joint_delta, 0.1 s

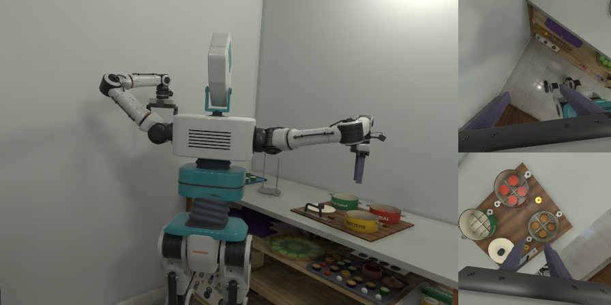R joints 65 118 -61 97 -78 95 75, 214 -633 218, 0 0 -100, -100 6 0, 50. L joints -1 127 26 110 133 -97 32, 331 341 362, 0 0 -100, 0 -100 0, 128. Torso joints 396. Base. Camera -1321 -265 527, 98 14 -15, 15 -99 6

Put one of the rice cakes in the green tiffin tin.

R468468586455499559518503 L500499499501499501500500 B500500500
